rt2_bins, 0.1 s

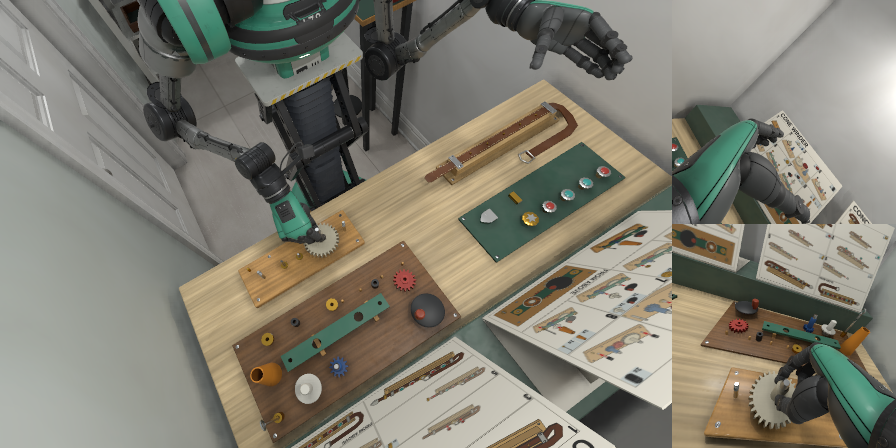R 373 -188 73, 13 29 -95, 96 -26 5, 3, tips 11 33 123, 22 58 125, 6 45 63, -10 43 56, -22 42 51. L 486 260 391, 80 -60 -5, -60 -80 -2, 96, tips 15 12 123, 21 -106 124, 4 -106 125, -13 -107 122, -28 -104 102. Base. Camera 684 -247 770, -40 14 -91, 51 86 -9

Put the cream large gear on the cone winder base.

0 128 128 126 128 128 128 255 130 128 128 128 128 128 128 128 128 128 128 128 128 128 128 128 128 128 128 128 128 0 128 128 128 128 128 128 128 128 128 128 128 128 128 128 128 128 128 128
